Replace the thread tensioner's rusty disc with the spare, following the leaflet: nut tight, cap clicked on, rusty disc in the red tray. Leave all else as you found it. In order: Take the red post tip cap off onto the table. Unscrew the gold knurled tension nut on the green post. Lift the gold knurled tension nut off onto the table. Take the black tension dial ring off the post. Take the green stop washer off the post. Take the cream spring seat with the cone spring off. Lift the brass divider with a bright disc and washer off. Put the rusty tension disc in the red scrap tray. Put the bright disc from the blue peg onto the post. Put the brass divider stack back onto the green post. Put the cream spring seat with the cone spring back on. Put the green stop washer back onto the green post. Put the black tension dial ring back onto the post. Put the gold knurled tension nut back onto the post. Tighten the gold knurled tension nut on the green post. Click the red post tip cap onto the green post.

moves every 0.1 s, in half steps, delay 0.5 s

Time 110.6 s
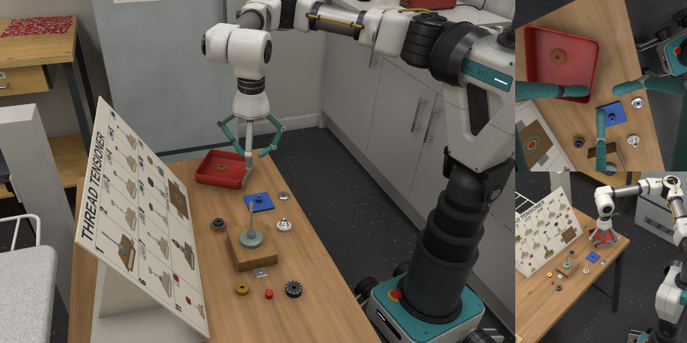C536 R502648458500600500592500460037t500475668i522512668m479512668e516577547

R531544482
R526564485
R517570490
R511560494
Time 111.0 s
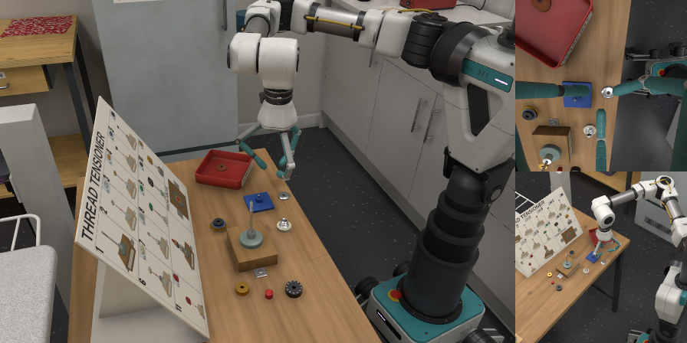C536 R512650452500600500600500491037t500475668i522512668m479512668e513576540

R506536496
hold
R503504499
hold
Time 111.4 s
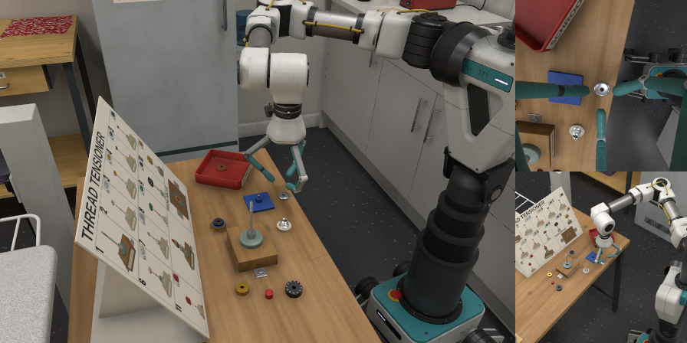C536 R516660449500600501600500494037t500475668i522512668m479512668e512580537

hold
hold
R500504500
R499508502
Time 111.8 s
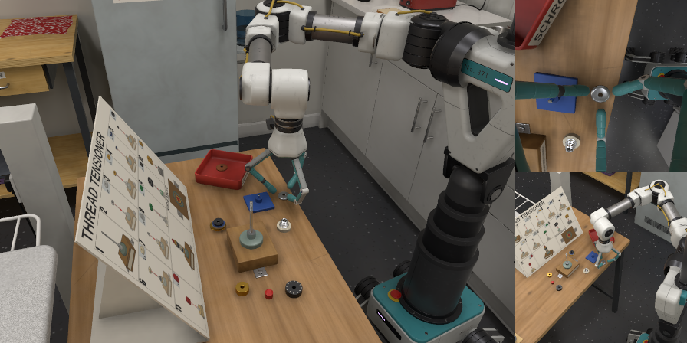C536 R516663449500600500600500494037t500475668i522512668m479512668e511582537

R499512502
R502512501
hold
hold
hold
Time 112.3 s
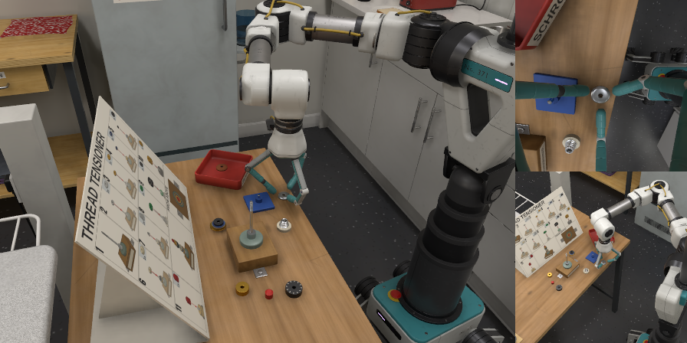C536 R516664449500600500600500494037t500475668i522512668m479512668e511583537

Rt500505500i495497500m505497500
Rt500511500i490494500m510494500
Rt500508501i494497500m505497500
Rt500505497i493496496m507496496
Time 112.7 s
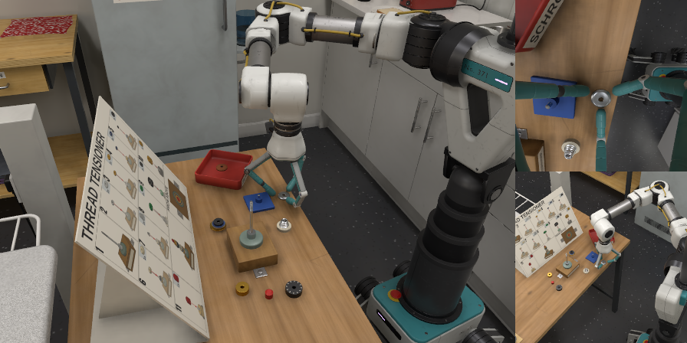C536 R515666449500600500600500494037t500475667i522512668m479512668e512583537

Rt500501497i495498496m505498496
Rt500501498
Ri496498498m505499498
hold
hold
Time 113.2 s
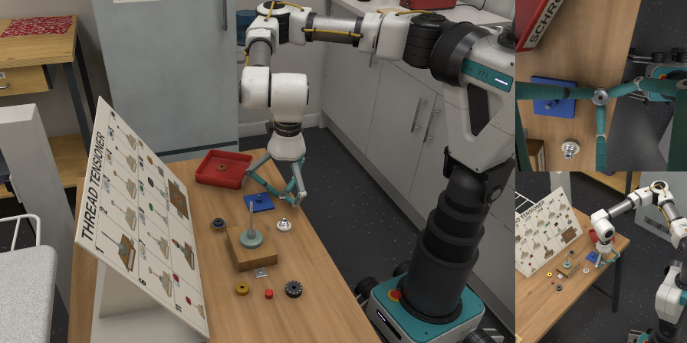C536 R516666449500600500600500494023t500483667i516509668m484509668e512583537

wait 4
R502498501
hold
hold
R503498499
hold
hold
hold
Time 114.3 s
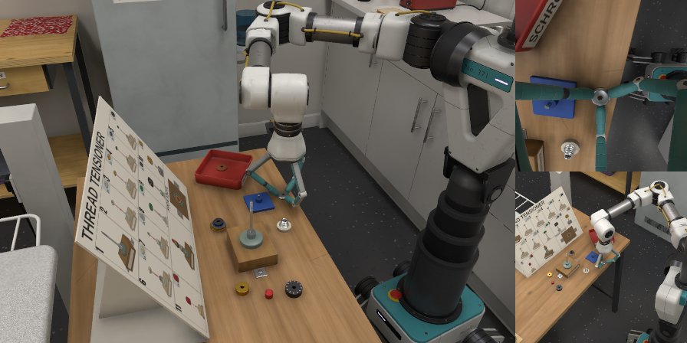C536 R516666450500600500600500494022t500483665i516509667m485508667e512583537

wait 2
Ri495498498
Rm505498498
Rt500502499i494498497
Rt500503499i494497497m506497497
Rt500504499i493497496m507496496
Ri492496496m508496496
Rt500505498i491496495
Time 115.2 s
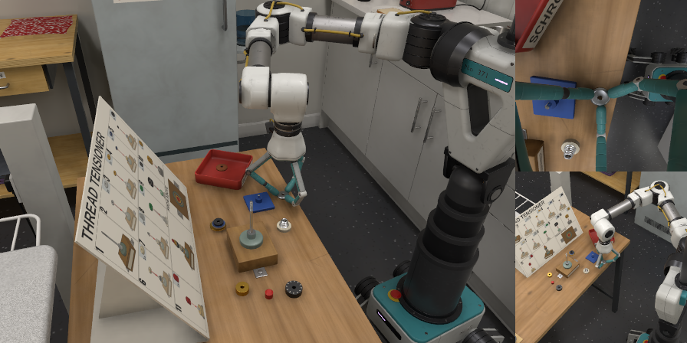C536 R516666450500600500600500494022t500482666i515509667m485509667e512583537

Ri491495495m509495495
R503498499t500506497i490495494m510495494
R503496499t500507497i489494494m511494494
Re501494507
Rt500508496i488493493m513493493
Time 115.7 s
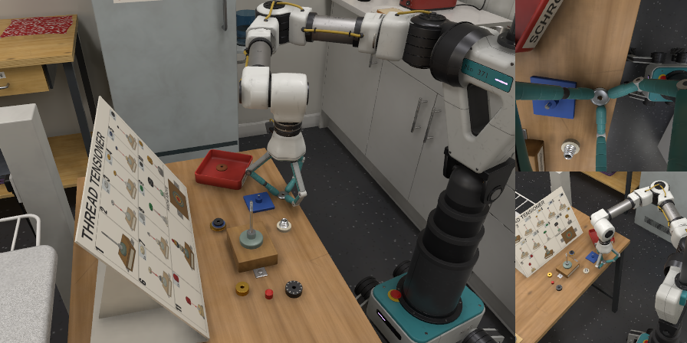C536 R516666450500600500600500494022t500483666i515509667m485509667e512583537

hold
Rt500509495i486492492m514492492
hold
Rt500511494i485492491m515492491
Ri484491491m516491491
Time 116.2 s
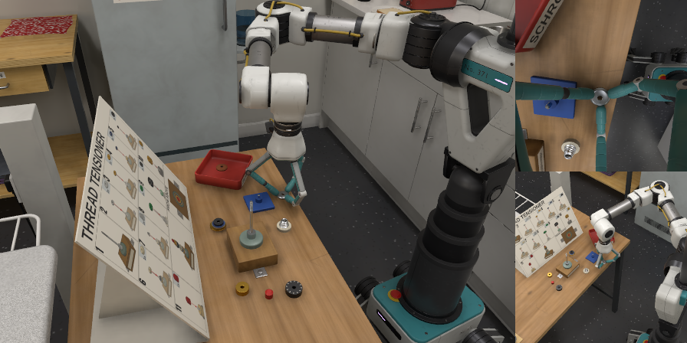C536 R516665450500600500600500494022t500483666i515509667m485509667e512583537

Rt500512494i484491490m517491490
Rt500513493i483490489m518490489
hold
Rt500514492i481489488m519489488
hold
Rt500515491i480489487m520489487
hold
R503494499t500516490i479488486m521488486
R503490499
R503480499
R503464499
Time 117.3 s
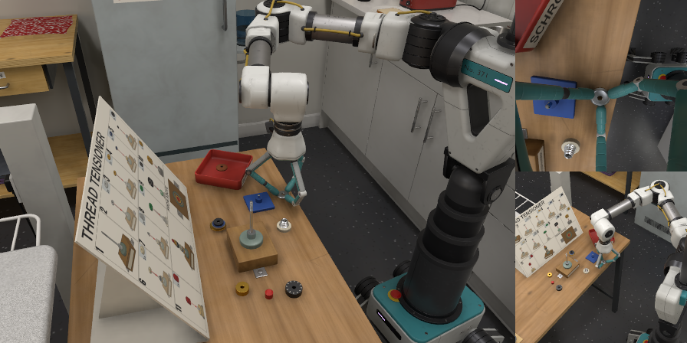C536 R516665450500600500600500494022t500483665i515509667m485509666e512582537

R503442499
R501416498
R502392496
R497376490e503452499
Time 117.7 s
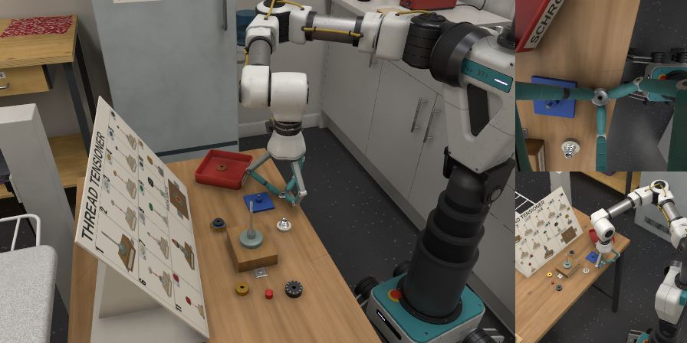C536 R516664450500600500600500494022t500483665i515509666m485509666e512582537

R494376474e498446480
R484388450
R473412424
R463440401
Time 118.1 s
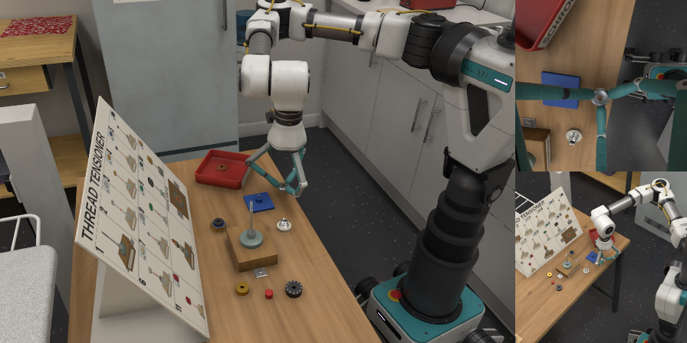C536 R515653449500600500600500494022t500483665i515509666m485509666e512578538

R456460385
R451474376
R452480374
R454482375
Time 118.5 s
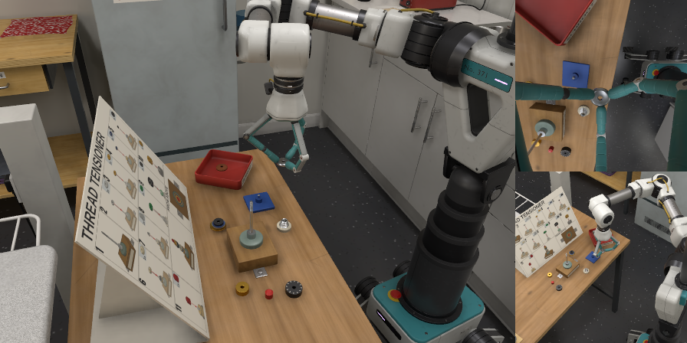C536 R513635443500600500600500494022t500483665i515509666m485509666e510569531

R458486386
R464492403
R473502428
R484516455
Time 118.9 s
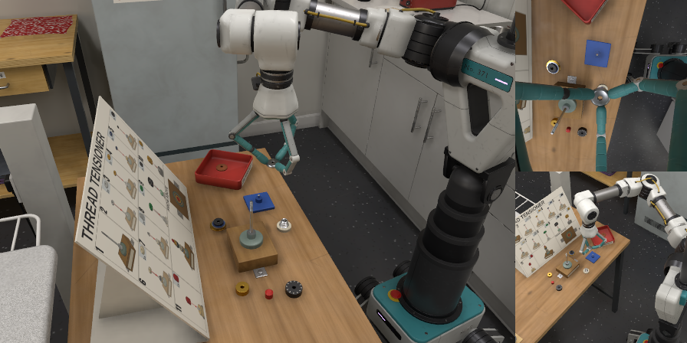C536 R506630427501600501600499494022t500483665i515509666m485509666e507566511

R493520475t500515492
hold
R500504496497500501500
R503500499
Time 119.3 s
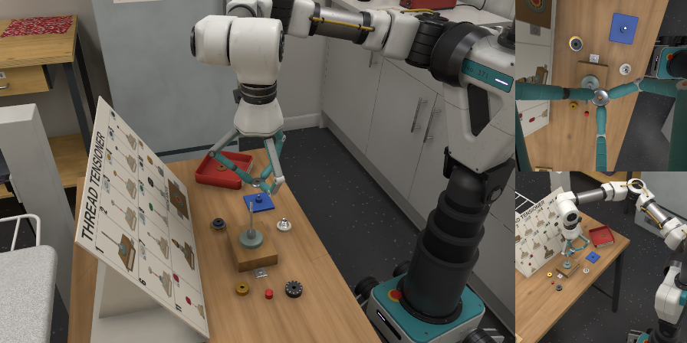C536 R499628409501600501600499494022t500483665i515509666m485509666e507565494

hold
hold
hold
R504500500
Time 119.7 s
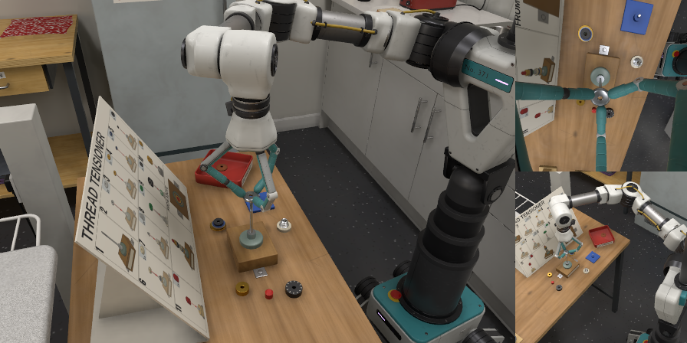C536 R497631404500600501600500494022t500483665i515509666m485509666e507567492

R504502500
R507506499
R505508498
R504508500
R503508499
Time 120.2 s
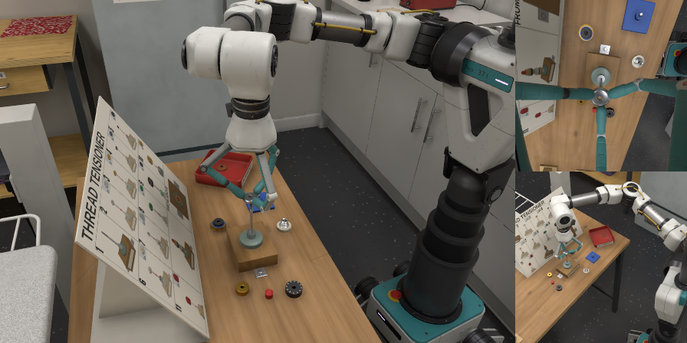C536 R497631404500600500600500494022t500483665i515509666m485509666e507567492

hold
R503502499
hold
hold
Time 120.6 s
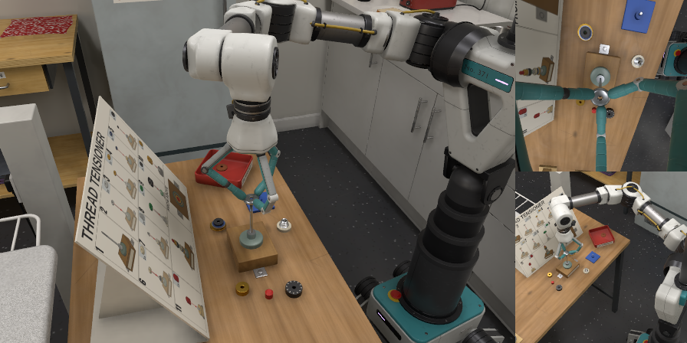C536 R497632404500600500600500494022t500483665i515509666m485509666e507568492

hold
R503508499
R503518499
R503528499
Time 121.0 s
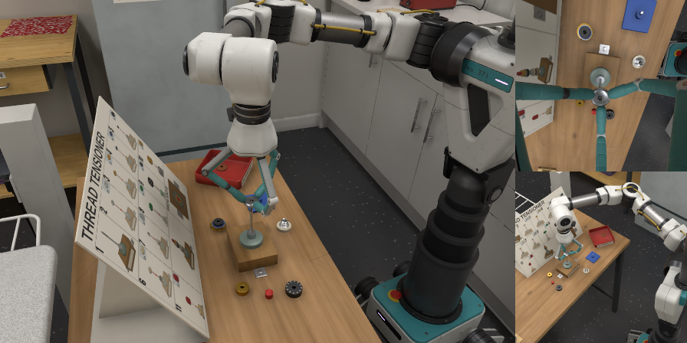C536 R497633404500600500600500494022t500483665i515509666m485509666e507568492

R503530499e498508499
R504532500e497514501
R504532500e497514501
R504532500
R504532500
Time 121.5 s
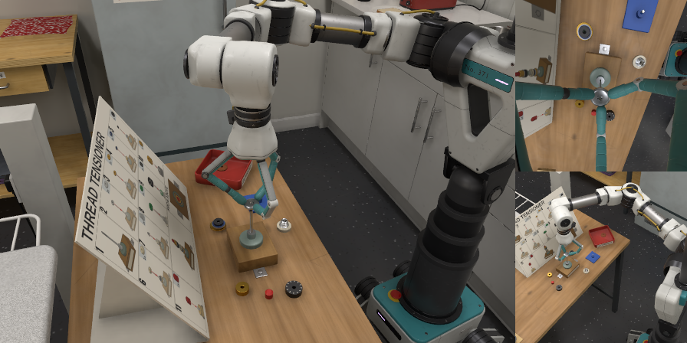C536 R497637404500600500600500494022t500483665i515509666m485509666e507569493

R504532500
R503532499
R503532499
R503532499
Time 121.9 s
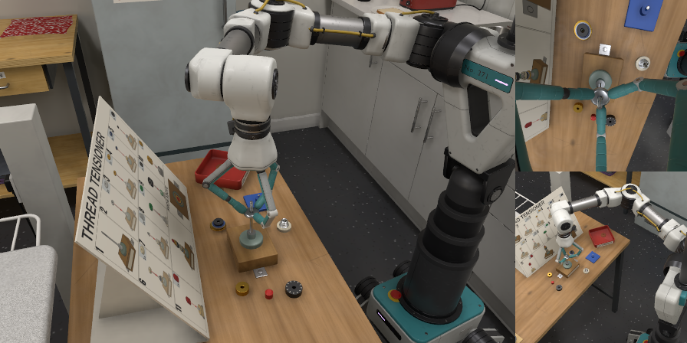C536 R497641404500600500600500494022t500483665i515509666m485509666e507571493

R503528499
R503522499
R503514499
hold
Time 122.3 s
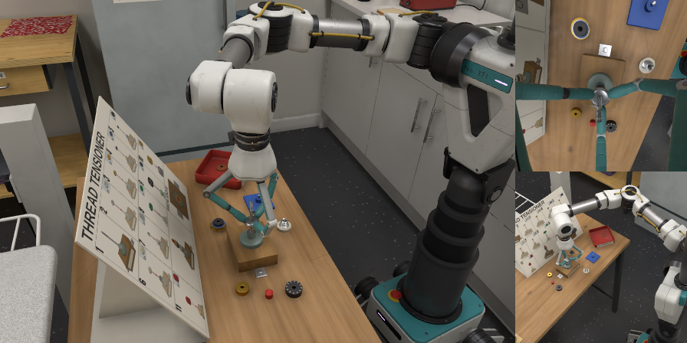C536 R497647404500600500600500494022t500483665i515509666m485509666e506574493

hold
hold
hold
Rt500508496i489493494m512493494
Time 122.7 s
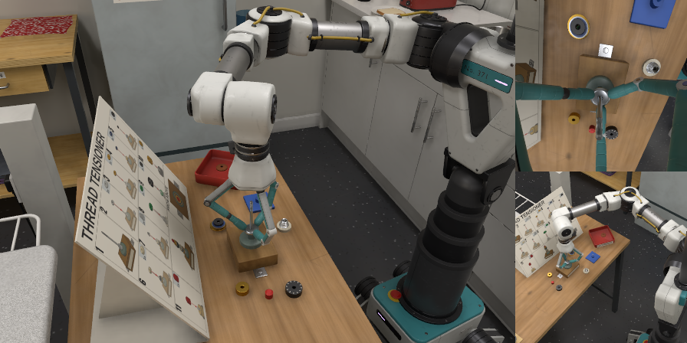C536 R497651404500600500600500494022t500483665i515509666m485509666e506576493

Rt500501500i499500500m501500500
Rt500499500i501500500m499500500
Rt500498500i501501500m498501500
Rt500497500i502501500
Rt500494500i505503500m495503500
Rt500490501i509505500m491505500
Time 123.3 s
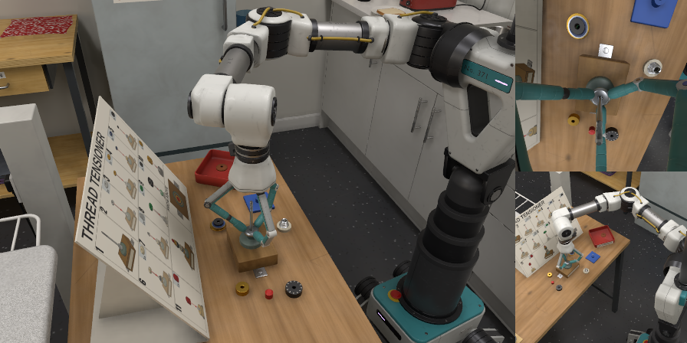C536 R497652404500600500600500494022t500483665i515509667m485509667e506576493

hold
Ri505503501
Rt500499501m499501501
R503488499
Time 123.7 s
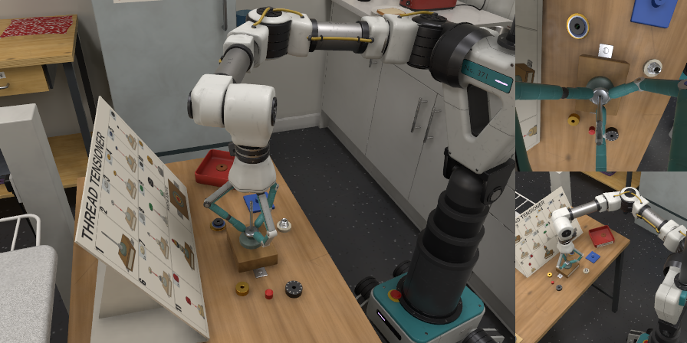C536 R497652404500600500600500494028t500479666i518510667m482510667e506576493

R503472499
R503444499
R504418500
R503400499
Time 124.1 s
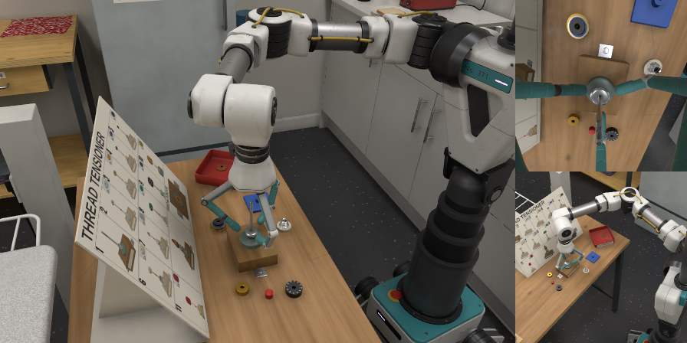C536 R497652404500600500600500494046t500471667i525515668m475515667e506576493

R502396501
R499408502
R498434506500502500500
R494460510502508501500
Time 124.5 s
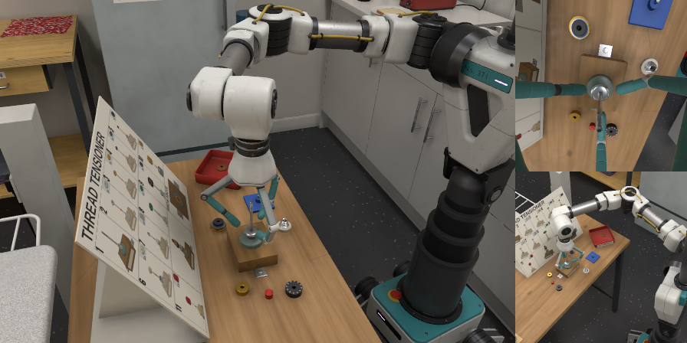C536 R497643404500600500600500494046t500471667i526515668m475515668e506573493

R488480514502518501500
R478490521500528500500
R471502529500536500500
R463508537500542500500
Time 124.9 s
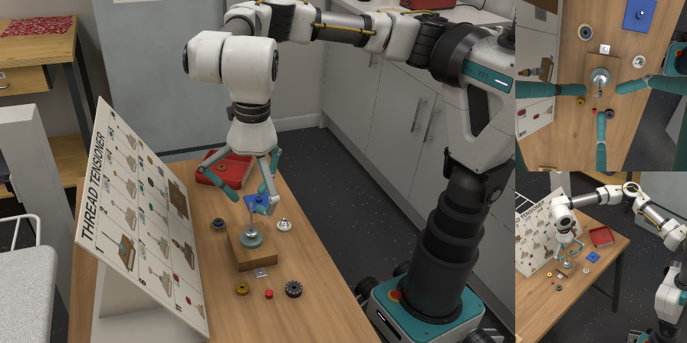C536 R497630404500600499600500494046t500471667i526515668m475515668e507566493

R459512542500546500500
R459512542500548500500
R459514542500548500500
R463518537500546500500
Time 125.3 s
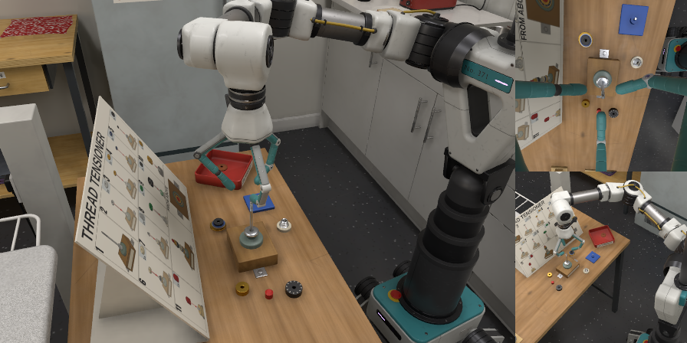C536 R494628408500600500598500481046t500471667i526515668m475515668e507565495

R467522532502544501500
R475522524502538501500
R484518517502528501500
R488524514500520500500
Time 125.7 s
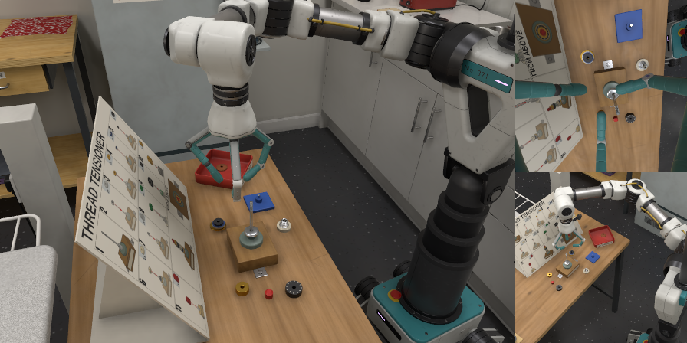C536 R487630414500600500590500456046t500471667i526515668m475515668e507567501

R488538514
R488558514e498524516
R491576511
R495586507
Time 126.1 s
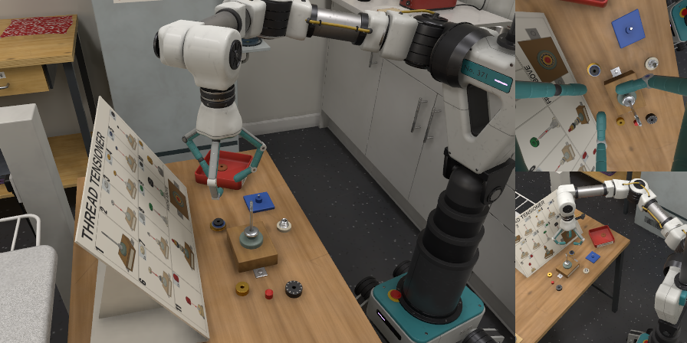C536 R481635419500600500577500436046t500471667i526515668m475515668e506568504

R498590504
R500582500
R503568499
R503548499
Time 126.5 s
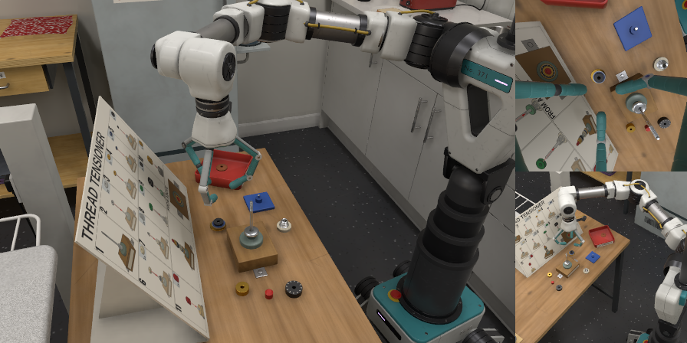C536 R479643421500600500575500433046t500471667i526515668m475515668e506572506

hold
hold
hold
hold
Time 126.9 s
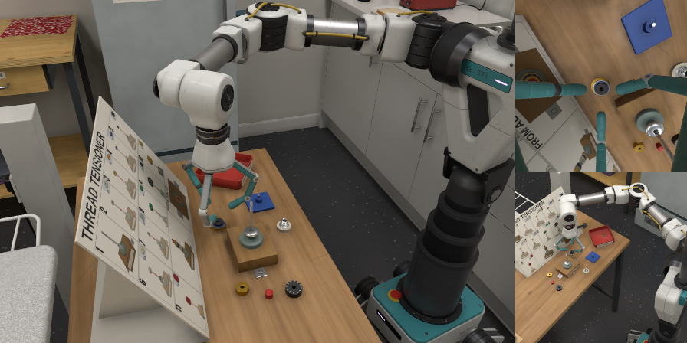C536 R479657422501600500575500433046t500471667i526515668m475515668e505578507

R503504499
R503512499
R503516499
R503518499
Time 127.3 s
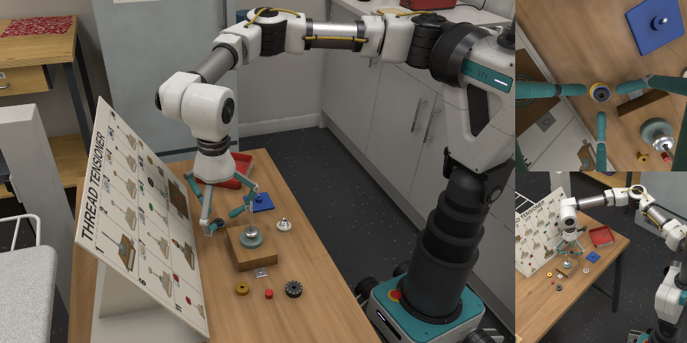C536 R479660422500600500575500433046t500471667i526515668m475515668e505580507

R503518499
R503516499
R503510499
R503504499
hold
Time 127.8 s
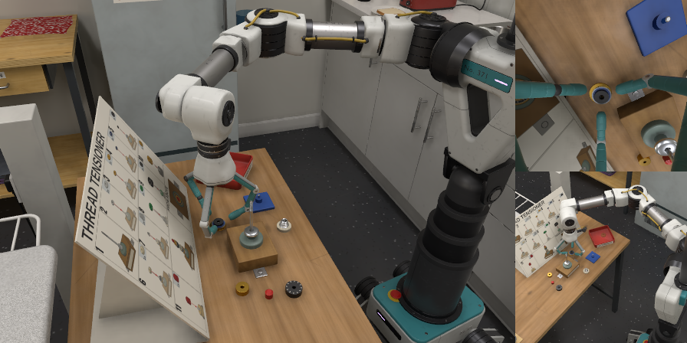C536 R479663422500600500575500433046t500471667i526515668m475515668e505581506

hold
hold
Rt500505500i495497500m505497500
Rt500511500i490494500m510494500
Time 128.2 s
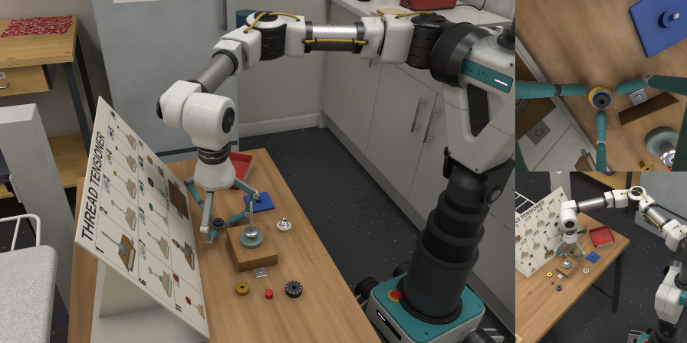C536 R479665422500600500575500433046t500471667i526515668m475515668e505582506

Rt500501500i499499499m501499499
Rt500504498i495497497m505497497
Rt500507496i491495495m509495495
Rt500512494i487492494m513492494
Rt500506498i491495497m509495497
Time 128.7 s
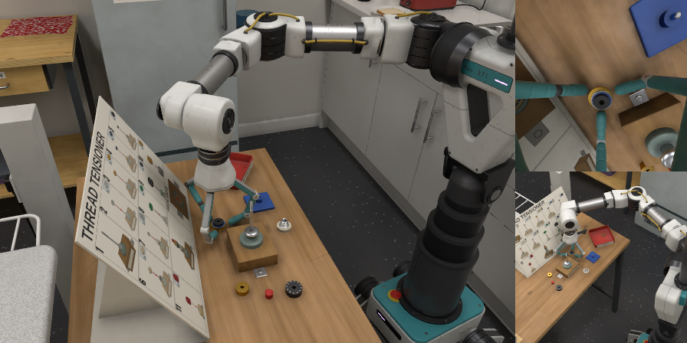C536 R479665422500600500575500433032t500478668i519511668m481511668e505582506

Rt500506497i492495496m510496496
Rt500507497i491494496m511495495
Ri490493495
Rt500508497m512495495
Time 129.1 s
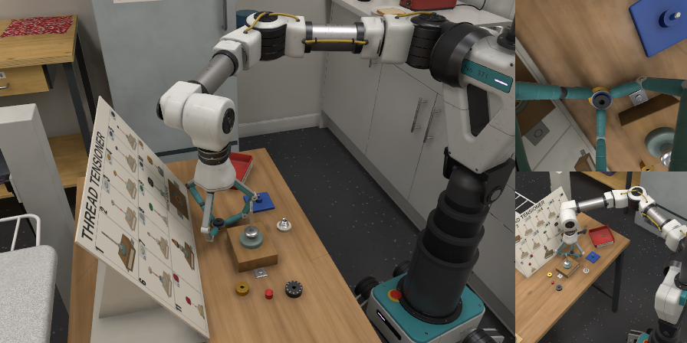C536 R479665422500600500575500433028t500480665i517511666m482509666e505582506

hold
hold
R502496501
R503488499
R503472499
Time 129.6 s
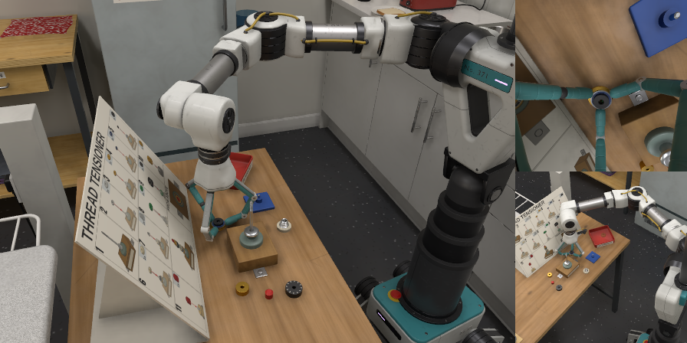C536 R479665422500600500575500433028t500480665i517511666m482510666e505582506

R503452499
R503424499
R503400499
R506380496
R513370490
R530378473
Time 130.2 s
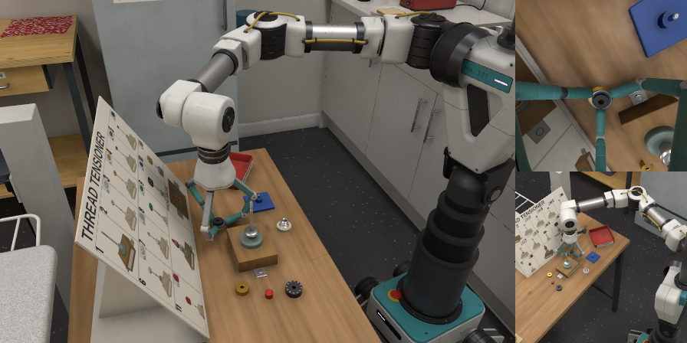C536 R479663422500600500575500433028t500480666i517511666m482509667e505581507

R549394455
R570420436e508456449
R580444425
R577468428
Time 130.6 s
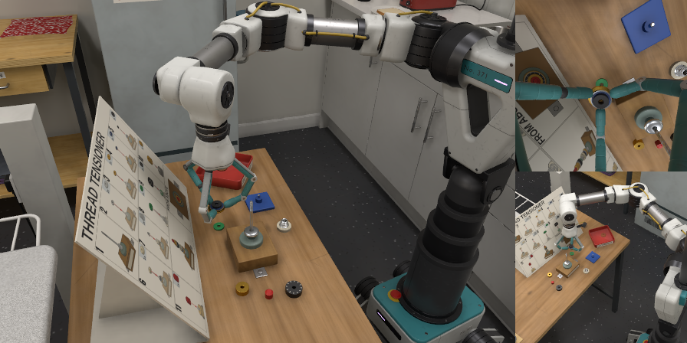C536 R479644421500600500575500433028t500480666i517511666m482509667e506573507

R566486438
R545504458
R527518476
R515518489t500508496i491492495m513495494
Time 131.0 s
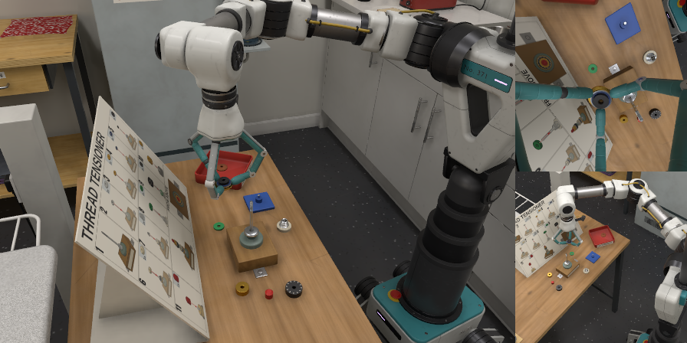C536 R488630413500600500575500433028t500480666i517511666m482509667e507565499

hold
hold
hold
hold
